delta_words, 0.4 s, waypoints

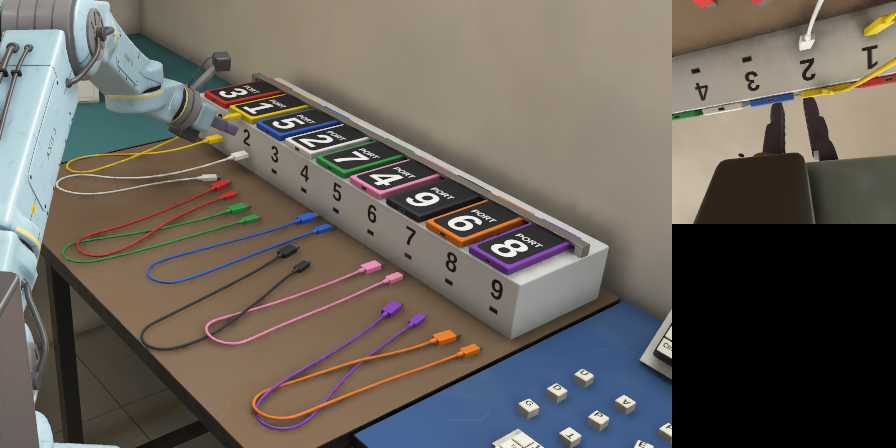R -140 577 1388, 65 52 55, -65 1 76, 20. Base. Camera 679, 3 47 88, 100 -6 0

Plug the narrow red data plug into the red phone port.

R left 2 down 58 near 66 ccw 3 B500500500
